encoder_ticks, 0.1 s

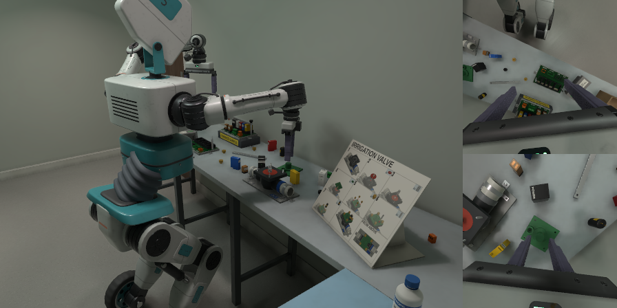R joints 101 41 -113 81 -79 77 -74, 537 -270 70, 0 0 -100, 93 36 0, 47. L joints 123 38 -99 97 -63 99 -102, 434 175 288, 0 0 -100, -33 94 0, 128. Torso joints 200. Base. Camera -624 -1027 616, 67 64 -36, 68 -73 -2
3197,2516,768,2971,1149,2919,1207,47,3451,2483,919,3154,1331,3169,888,128,200,0,0,2048

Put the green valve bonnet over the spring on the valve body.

3202,2513,739,2977,1152,2890,1211,47,3451,2482,919,3152,1332,3170,888,128,199,0,0,2048
